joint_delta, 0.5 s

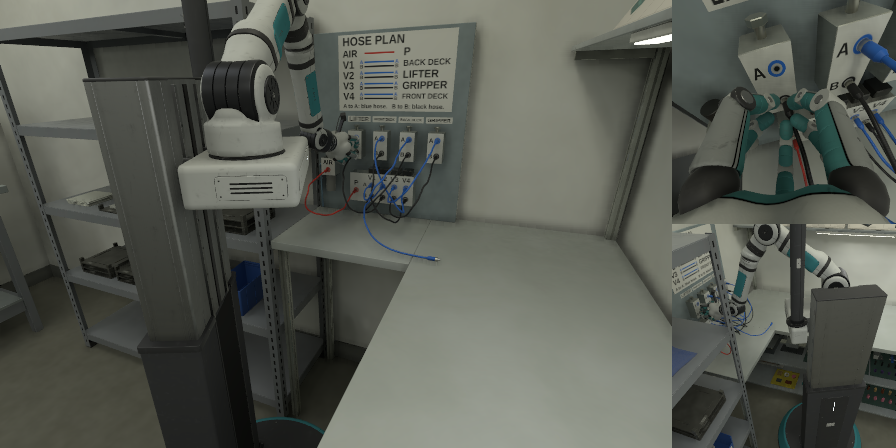R joints -77 47 111 24 -51 145, 295 663 275, 51 80 -31, 21 -47 -86, 22, tips 0 -22 147, 19 -6 146, 8 15 144, -8 16 144, -20 -7 146. Torso joints 895. Base. Camera 224 -713 530, 1 93 -37, 100 -2 -2

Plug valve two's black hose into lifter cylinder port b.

R497492500507507494529t500491500i510497500m507514500r494518499l491497500 B500500500
